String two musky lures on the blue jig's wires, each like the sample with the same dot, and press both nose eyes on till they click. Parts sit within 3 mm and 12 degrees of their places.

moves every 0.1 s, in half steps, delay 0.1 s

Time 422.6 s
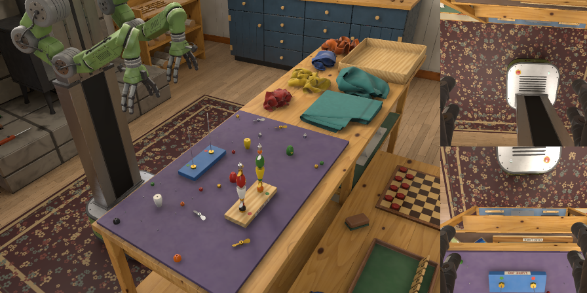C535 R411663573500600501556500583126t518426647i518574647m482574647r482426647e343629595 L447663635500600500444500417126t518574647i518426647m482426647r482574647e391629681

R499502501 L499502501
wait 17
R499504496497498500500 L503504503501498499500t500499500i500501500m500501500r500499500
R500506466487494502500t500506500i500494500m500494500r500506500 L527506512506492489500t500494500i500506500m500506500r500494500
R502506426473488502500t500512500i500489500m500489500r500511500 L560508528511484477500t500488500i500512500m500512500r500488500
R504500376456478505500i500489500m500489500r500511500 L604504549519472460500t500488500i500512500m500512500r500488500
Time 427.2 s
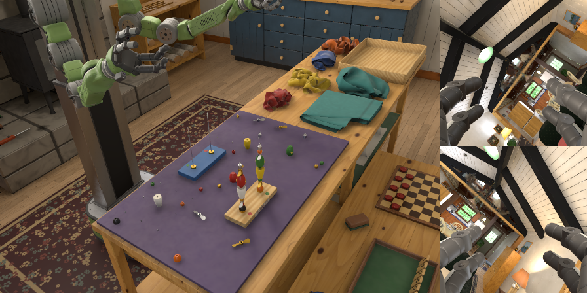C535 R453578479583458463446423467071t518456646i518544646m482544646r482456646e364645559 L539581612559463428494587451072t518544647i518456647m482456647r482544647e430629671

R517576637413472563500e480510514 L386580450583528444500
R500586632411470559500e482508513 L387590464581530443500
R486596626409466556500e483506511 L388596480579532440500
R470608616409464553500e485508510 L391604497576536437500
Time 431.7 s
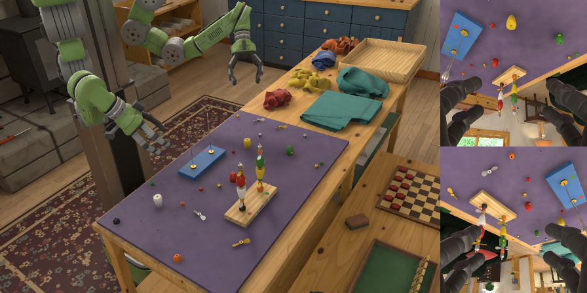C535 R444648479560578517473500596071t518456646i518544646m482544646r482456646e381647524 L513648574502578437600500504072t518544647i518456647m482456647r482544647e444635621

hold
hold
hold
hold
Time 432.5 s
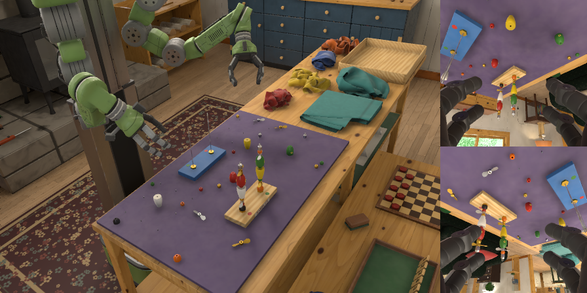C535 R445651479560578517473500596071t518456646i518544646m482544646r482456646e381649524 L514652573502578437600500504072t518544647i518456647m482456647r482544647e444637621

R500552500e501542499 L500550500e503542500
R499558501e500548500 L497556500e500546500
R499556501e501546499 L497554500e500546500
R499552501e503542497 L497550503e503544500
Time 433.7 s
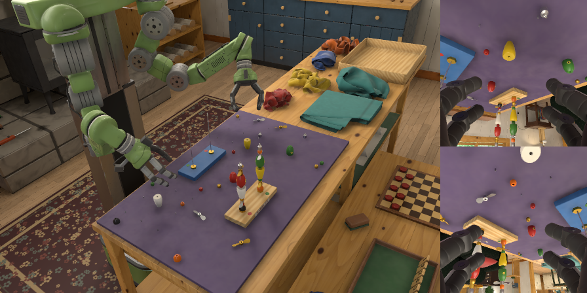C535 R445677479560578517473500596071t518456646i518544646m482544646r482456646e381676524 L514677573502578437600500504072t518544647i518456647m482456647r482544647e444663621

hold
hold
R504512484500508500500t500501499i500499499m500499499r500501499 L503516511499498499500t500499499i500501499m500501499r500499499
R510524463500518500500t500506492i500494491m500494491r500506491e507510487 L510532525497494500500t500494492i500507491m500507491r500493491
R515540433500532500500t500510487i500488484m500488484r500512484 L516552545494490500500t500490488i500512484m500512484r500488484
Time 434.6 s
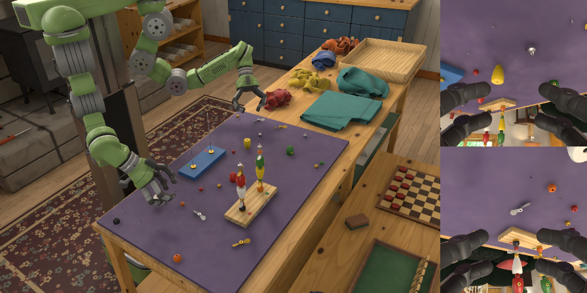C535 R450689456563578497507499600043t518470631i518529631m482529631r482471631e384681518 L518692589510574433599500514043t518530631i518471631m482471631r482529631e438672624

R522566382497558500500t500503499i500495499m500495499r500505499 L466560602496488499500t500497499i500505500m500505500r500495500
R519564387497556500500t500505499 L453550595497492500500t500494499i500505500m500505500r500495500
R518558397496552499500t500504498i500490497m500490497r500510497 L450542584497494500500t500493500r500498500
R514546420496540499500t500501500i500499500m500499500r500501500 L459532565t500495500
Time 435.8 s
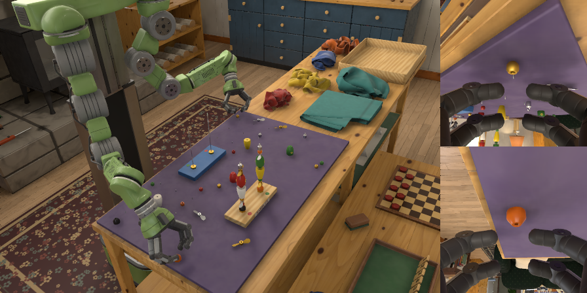C535 R456707421551578463559500581030t518477631i518523631m482523631r482477631e389680511 L506707617517571431597500524022t518520631i518481630m482481630r482519630e429673622

R500502500 L503502500
hold
hold
hold
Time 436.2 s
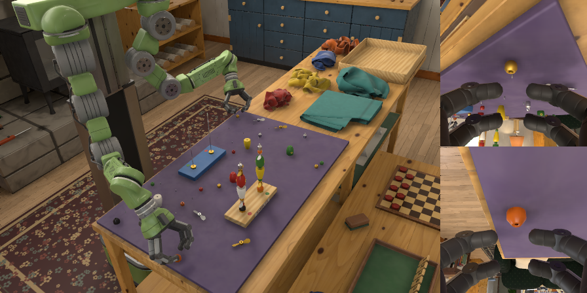C535 R456707421551578463559500581030t518477631i518523631m482523631r482477631e389680510 L506707617517571431597500523023t518520631i518481630m482481630r482519630e429673622

R500512503 L496516502
R503522506t500504500i500497500m500497500r500503500 L493528502t500496500i500503500m500503500r500498500
R503528506t500506500i500495500m500495500r500505500 L494532500500498500500t500494500i500505500m500505500r500495500
R500528503 L497530500
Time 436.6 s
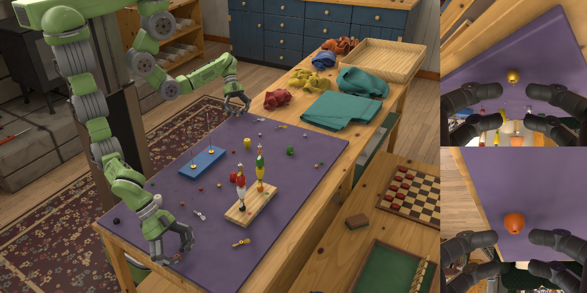C535 R457711422551578463559500581025t518480631i518521631m482521631r482479631e389681511 L505711617517571431597500524018t518517631i518483630m482483630r482517630e429675622

R499520501i500495500m500495500r500505500 L499520501t500496500i500505500m500505500r500495500
Rt500502500i500495500m500495500r500505500 Lt500497500i500505500m500505500r500495500
Lm500505500r500495500
Rt500498500i500499500m500499500r500501500 Lt500499500i500502500m500505500r500495500
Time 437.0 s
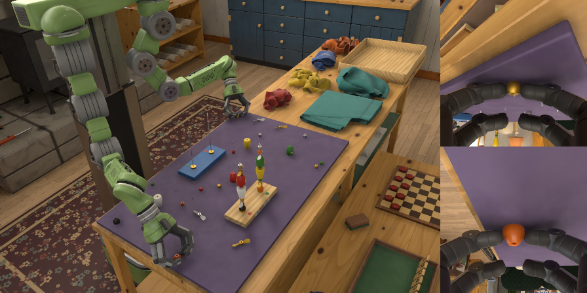C535 R457713422551578463559500581019t518483631i518518631m482515631r482485631e389681512 L505713617517571431597500524011t518513631i518486631m482489631r482511630e428676622

Rt500499499i500498499m500499499r500501499 Lt500502500i500500499m500505500r500495500
Lm500505500r500495500
Rt500502499i500497499m500498499r500502499 Lm500505500r500495500
Lt500499500i500503500m500501499r500499499
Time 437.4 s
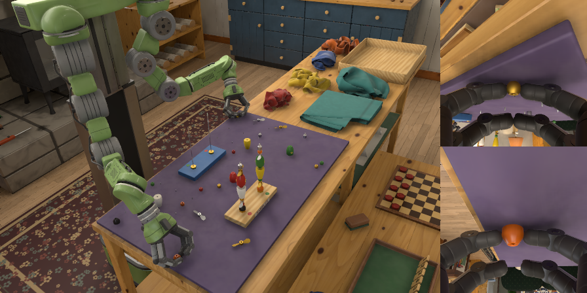C535 R457713422551578463559500581019t518482630i518517630m482514630r482486630e389681512 L505713617517571431597500524012t518514630i518486630m482493631r482507631e428676622

Li500503500
Rt500501500 Lt500498500i500504499m500501498r500499498
R499500501i500497500
R499484501
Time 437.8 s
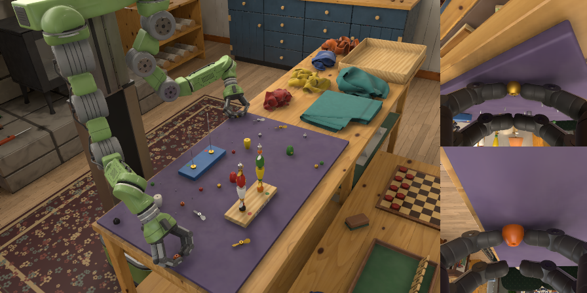C535 R457713422551578463559500581018t518483630i518517630m482513630r482487630e389681512 L506713617517571432597500524010t518513630i518486630m482493630r482507630e428676622

R500466508m500499500r500501500
R503452532
R504448561
R504442588500498500500
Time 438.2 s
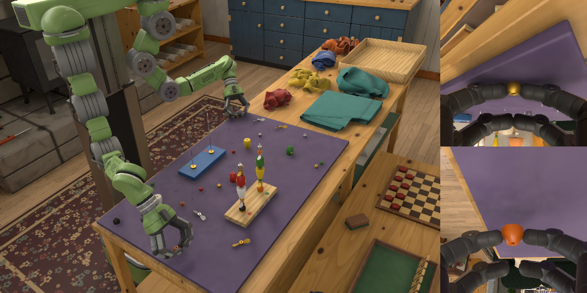C535 R458703430551578462559500581018t518483630i518516631m482513629r482487630e389681515 L506713617517571432597500524010t518513630i518487630m482493630r482507630e428676622

R506436606
R509432614
R511432616
R509434617501496501500
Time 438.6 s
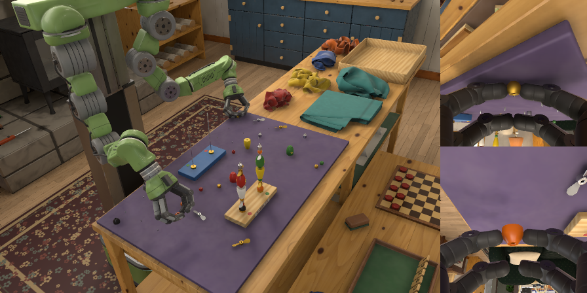C535 R459688454551577463559501581018t518483630i518516631m482513629r482487630e386683526 L506713617517571432597500524010t518513630i518487630m482493630r482507630e428676622

R509436617
R511438618501496499500
R509442620501496499500
R510444623501494501500
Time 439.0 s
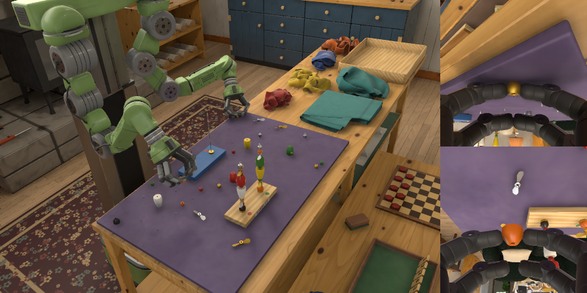C535 R461676476552577464557501582018t518483630i518516631m482513629r482487630e384682533 L506713617517571432597500524010t518513630i518487630m482493630r482507630e428676622

R510446623501494501500e512484519
R508448624
R505452624
R504456623503496500500
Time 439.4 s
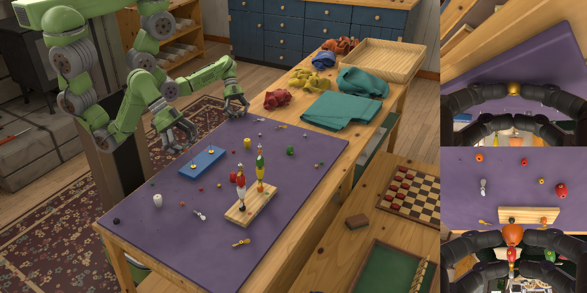C535 R463665501552578465555501584018t518483630i518516631m482513629r482487630e385679539 L506713617517571432597500524010t518513630i518487630m482493630r482507630e428676622

R504462617
R503472592
R501486566500498500500
R500506538
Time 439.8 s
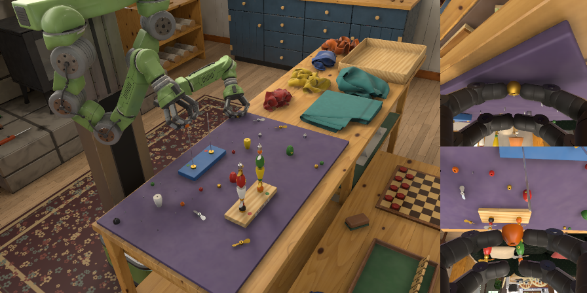C535 R463658521553578466553500584018t518483630i518516631m482513629r482487630e385674543 L506713617517571431597500524010t518513630i518487630m482493630r482507630e428676622

R501520517i500497498
R500518506
hold
hold
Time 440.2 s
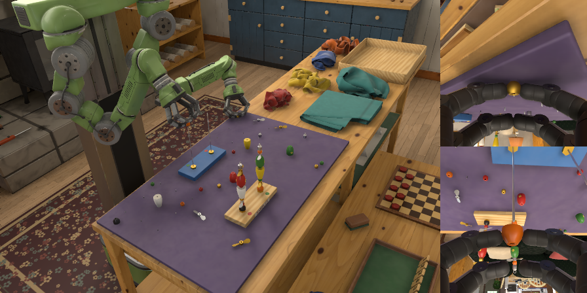C535 R464661523553578466553500585018t518482630i518516630m482513629r482487630e384675543 L506713617517571431597500524010t518513630i518487630m482493630r482507630e428676622

hold
R500510500
R501518501
R501524501e489502500
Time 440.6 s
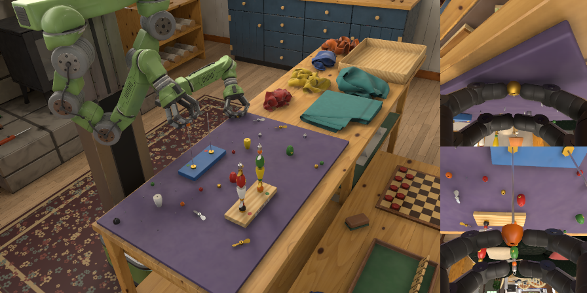C535 R464662523553578466553500585018t518482630i518516630m482513629r482487630e384676543 L506713617517571431597500524010t518513630i518487630m482493630r482507630e428676622

R500528500e482502499
R497540500
R499554501
R499572501
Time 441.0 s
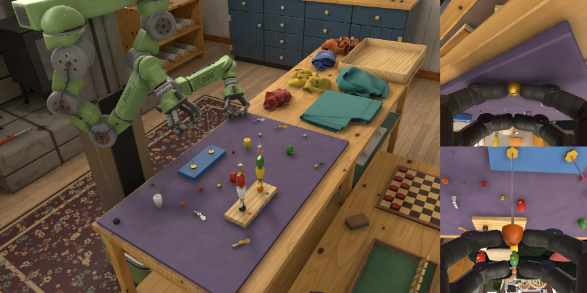C535 R464672523553578466553500585018t518482630i518516630m482513629r482487630e378679543 L506713617517571431597500524010t518513630i518487630m482493630r482507630e428676622

R499590501
R497596500
R499596501
R499596501
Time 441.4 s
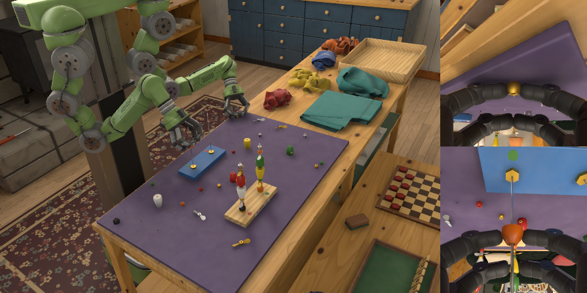C535 R464691523553578466553501585018t518482630i518516630m482513629r482487630e366684543 L506713617517571431597500524010t518513630i518487630m482493630r482507630e428676622

R499594501i500498500
R497578500t500501500i500499500
R499556501t500499500i500501500m500501500r500499500
R499532501t500498500m500502500r500498500
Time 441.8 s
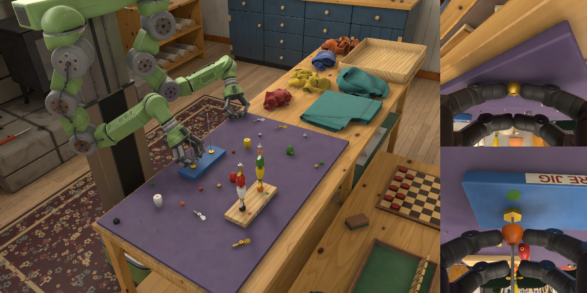C535 R464706523553578466553501585019t518482631i518517631m482513630r482487630e359685543 L506713617517571431597500524010t518513630i518487630m482493630r482507630e428676622

Rt500497500i500502500m500503500r500497500
Rt500497500i500503500m500503500r500497500
Rt500495500i500506500m500508500r500492500
Rt500497500i500505500m500507501r500493501
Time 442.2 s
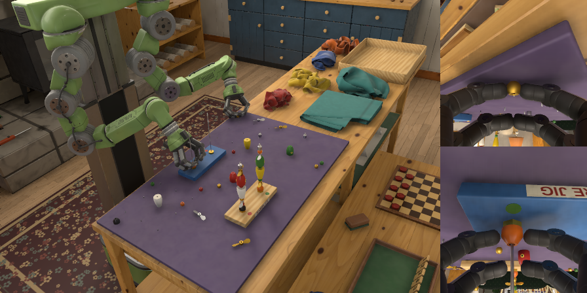C535 R464706523553578466553500585027t518477631i518521630m482518630r482482630e358685543 L506713617517571431597500524010t518513630i518487630m482493630r482507630e428676622

Rm500506501r500494501
hold
R494494503r500498500 L500496500
R486480509m500501500r500499500 L500480500
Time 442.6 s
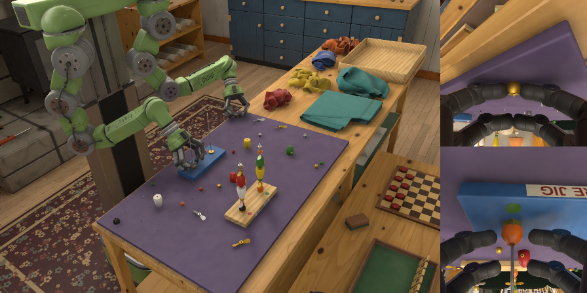C535 R463705524553578466553500585030t518476631i518523630m482522630r482478630e358685543 L506712617517571431597500524010t518513630i518487630m482493630r482507630e428676622

R474460517t500501500 L504468490500502500500
R461440522 L513468474500506500500
R460422520t500502500i500499500m500499500r500501500 L526468451500510500500
R465406514t500502499i500498499m500498499r500502499e528492499 L541466426500516500500
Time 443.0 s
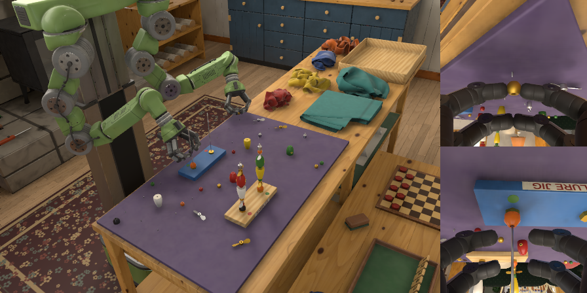C535 R456691528554578466553500585029t518478631i518523630m482522630r482478630e356683541 L509704610513571431598500519010t518513630i518487630m482493630r482507630e430674623

R473394508t500502500i500498500m500498500r500502500 L550462407503518500500
R479386505i500498499m500498499 L554460397503520500500
R484388494t500501500r500501500 L546454393503520500500
R491396481t500499500i500499500m500499500 L531448390503518500500
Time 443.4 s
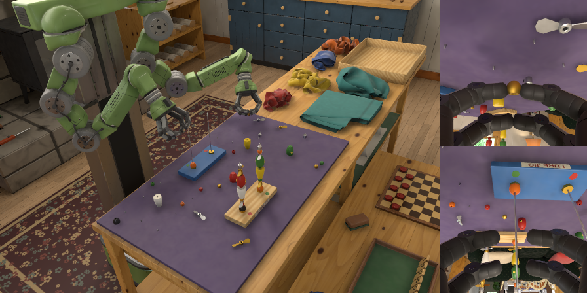C535 R452667528553578467553500585025t518479630i518521630m482520630r482479630e366679542 L519695588503573432600500504010t518513630i518487630m482493630r482507630e442671624

R502420459500496500500t500500499i500498500m500498500r500502499 L508442388503506500500t500498499i500502500
R516454436500488500500t500501500i500499501m500499501r500501500 L488438389507490501500
R529490415500484500500i500499500m500499500r500502500 L471438392510478501500
R540520403500480500500i500500501m500500501r500500501e518484489 L456436397510474501500e490494488
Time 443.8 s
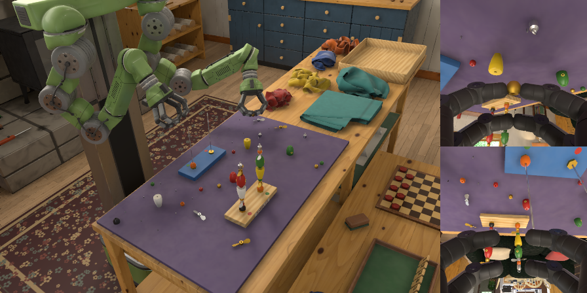C535 R457659514556578472545500589023t518480630i518520630m482519630r482481630e376673542 L517683565507577437599501512010t518512630i518486631m482493630r482507630e445668620

R546540396500480500500e520492481 L445438403510474501500
R548546392499480499500e538508467 L436442407510476501500e484476479
R549548393498480496500 L428448413507472501500
R552548393500480497500 L420450419503466500500
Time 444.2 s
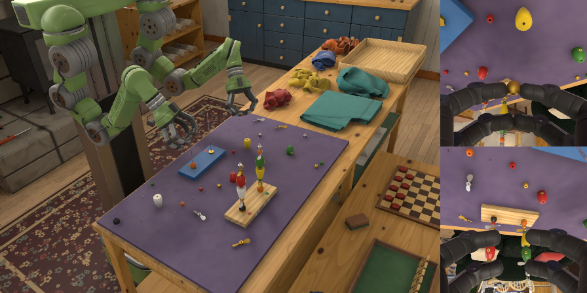C535 R467668492559578481531500595023t518480630i518520631m482519631r482480631e383674536 L504670546519581445595499533010t518512630i518486631m482493630r482507630e440666617

R551550394499482499500 L410456426496460496500
R551548394499482499500 L404462433491454492500
R551548394499482499500 L397468441488450492500
R551548394499482499500 L393472445488450492500
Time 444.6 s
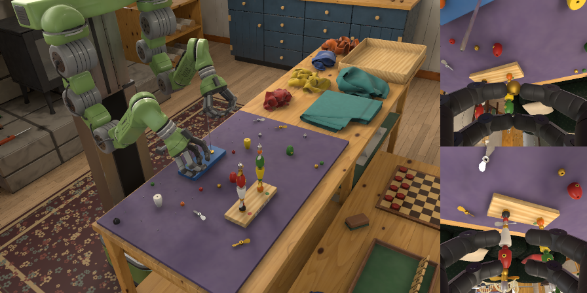C535 R477676472561578489519499598023t518480630i518520631m482519631r482480631e393673523 L487663534539578450581498559010t518512630i518486631m482493630r482507630e434666617

R552550396499478499500 L397476452488452492500
R555554399499474499500 L406480457490458493500
R558562407499478499500 L424486468490466496500
R563572417 L448494480493476496500
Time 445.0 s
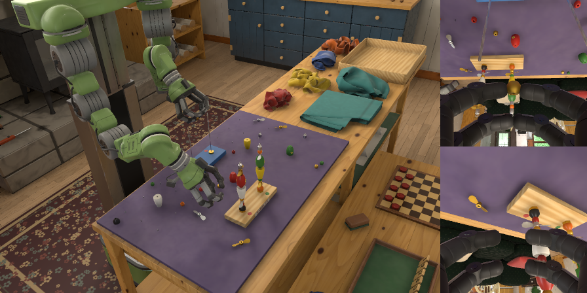C535 R490689448562578500501498600023t518480630i518520631m482519631r482480631e403667507 L467658524558571460557499582010t518512630i518486631m482493630r482507630e431663611

R565578429 L468506490496484499500
R564580445 L484518496
R556572462 L494520500
R542556478 L497514503
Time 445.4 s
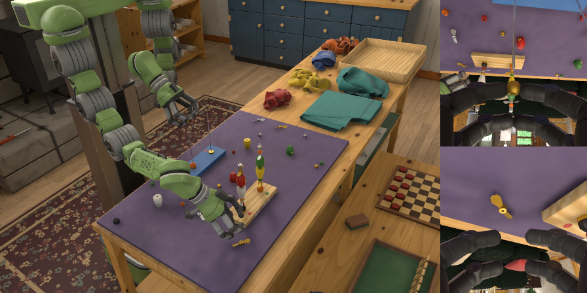C535 R501703438563578500501498600023t518480630i518520631m482519631r482480631e412660497 L464660523560571463553500585010t518512630i518486631m482493630r482507630e429663609

R525536490
hold
hold
R502502504 Li500503498
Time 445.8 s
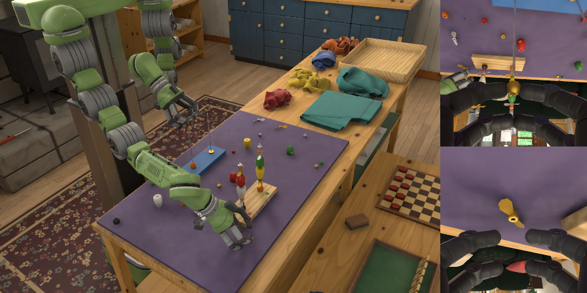C535 R504707436563578499502500600023t518480630i518520631m482519631r482480631e414658495 L463661523560571462553500585010t518512630i518486631m482493630r482507630e429663609

hold
hold
hold
hold
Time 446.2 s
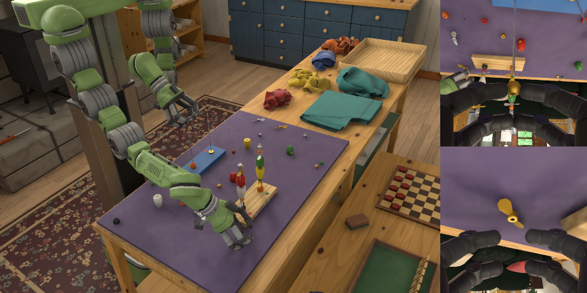C535 R504707436563578499502500600023t518480630i518520631m482519631r482480631e414658495 L463661523560571462553500585010t518512630i518487631m482493630r482507630e429663609

R500500503
hold
R501500501
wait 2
R501512501 L500508500
R501522501t500503500i500497500m500497500r500503500 L500516500
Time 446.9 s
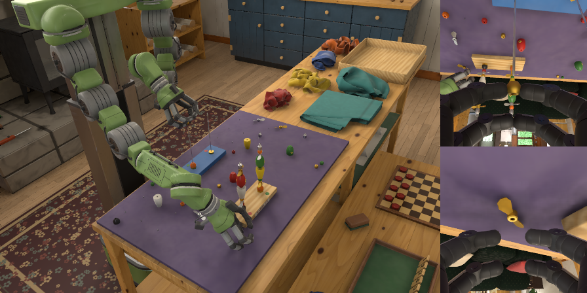C535 R504707436563578499502500600023t518480630i518520631m482519631r482480631e414658495 L463661523560571462553500585010t518512630i518487631m482493630r482507630e429663609

R500530500t500505500i500495500m500495500r500505500 L501520501
R500528500i500495500m500495500r500505500 L500524503
R499518501t500504500i500495500m500495500r500505500 L500534503
Rt500503500i500495500m500495500r500505500 L499546504
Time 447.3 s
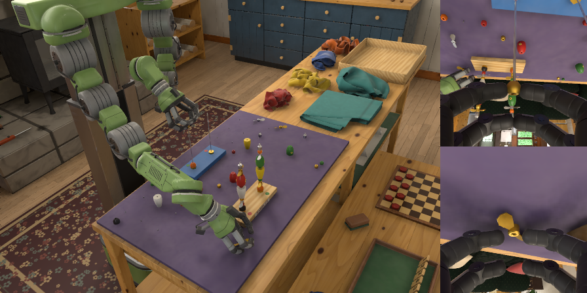C535 R505713435563578499502500600015t518485630i518515631m482515631r482485631e415657494 L464665523560571462553500585010t518512630i518487631m482493630r482507630e430665611

Ri500495500m500495500r500505500 L499564504
Rt500503500i500495500m500495500r500505500 L499580501
Rt500503500i500495500m500495500r500505500 L500588500
Rt500499500i500500499m500495500r500505500 L499590501e501526523
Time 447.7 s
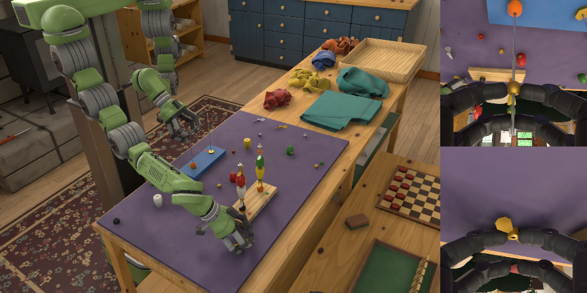C535 R505713436563578499502500600008t518488631i518512631m482509631r482491631e415658494 L464681523560571463553500585010t518512630i518487631m482493630r482507630e430669617

Rm500495500r500505500e501504499 L500588503e501526520
Rt500501499i500497498m500499499r500501499 L500584503t500499500i500502499r500499500
L499566501i500501500m500501500
Rt500502500i500496499m500499498r500501498 L497550503t500501500i500499500m500499500r500501500
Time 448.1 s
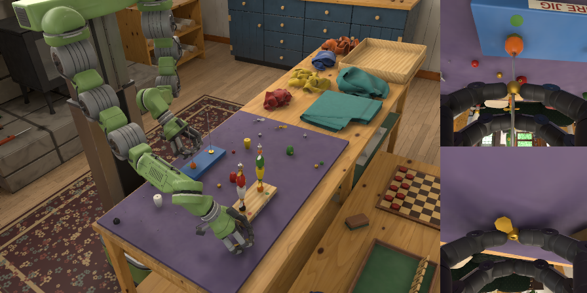C535 R505713436563578499502500600009t518487630i518512630m482507631r482493631e415658495 L464697523560571463553500585010t518513631i518487631m482493630r482507630e430674621

L499528501t500501500m500498500
Lt500502500i500498500m500497500r500503500
Lt500503500i500497500m500497500r500503500
Lt500506500i500494500m500493500r500508500
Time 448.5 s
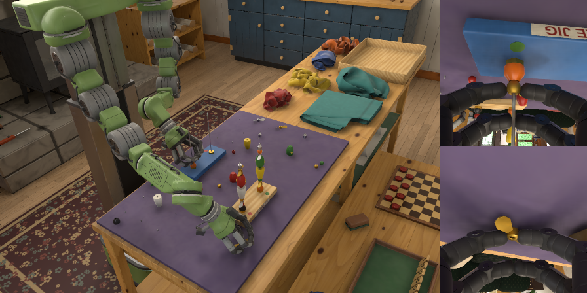C535 R505713436563578499502500600008t518487630i518511631m482507630r482493630e415658495 L464702523560571462553500585013t518514631i518485631m482491630r482509630e430675622

Lm500490500r500510500
Li500497500
hold
L497500503
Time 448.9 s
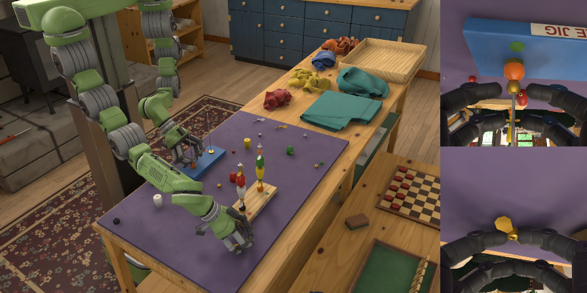C535 R505713436563578499502500600008t518487630i518511631m482507630r482493630e415658494 L464702523560571462553500585024t518520631i518480631m482482630r482518630e430675622

hold
hold
hold
L489488509
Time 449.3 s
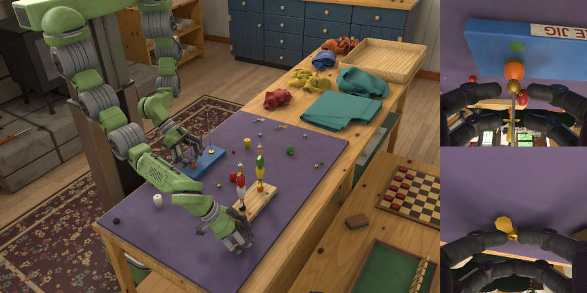C535 R505713436563578499502500600008t518487630i518511631m482507630r482493630e415658494 L463701523560571462553500585024t518520631i518480631m482481630r482519630e430675622

L477474517
L471462520
L472454518
L484454512
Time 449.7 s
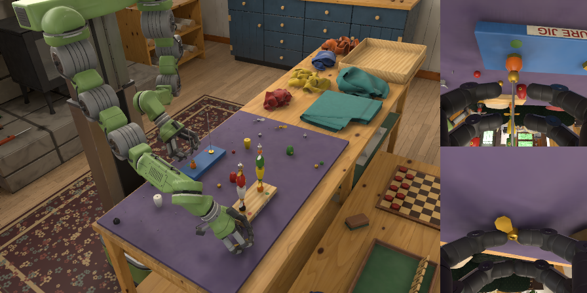C535 R504713436563578499502500600008t518487630i518511631m482507630r482493630e415658494 L458692527560571462553500585024t518520631i518480631m482481630r482519630e430673624

R500500503 L497454503
R500486503 L515452492
R496468504 L529446483
R482452516499506499500 L543440477
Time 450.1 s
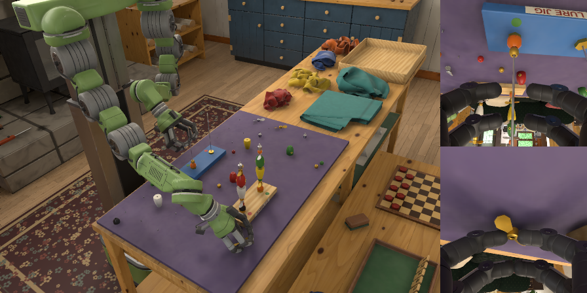C535 R504709436563578498503500600008t518487631i518511631m482507630r482493630e414659495 L462682524560571462553500585024t518520631i518480631m482481630r482519630e430671619

R465446533499512499500 L556436475
R444438555500518500500 L574442481500498500500
R432428571500520500500 L590456490500494500500
R434428586500522500500 L607480508500482503500
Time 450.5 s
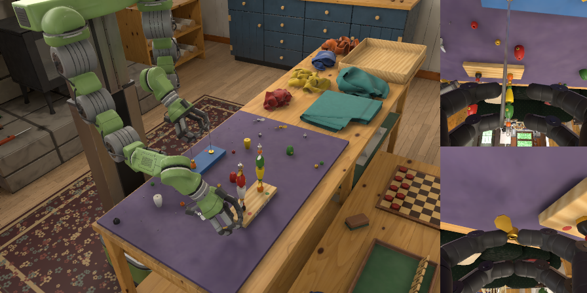C535 R492695448562578489516501599008t518487631i518511631m482507630r482493630e405669507 L478671520560572465550500586024t518520631i518480631m482481630r482519630e432667610

R443432597500520500500 L619502525502472504500
R455438608501518501500 L628520535502468504500
R462442612501516501500 L626528540502470504500
R465442615501514501500 L626532540500470503500
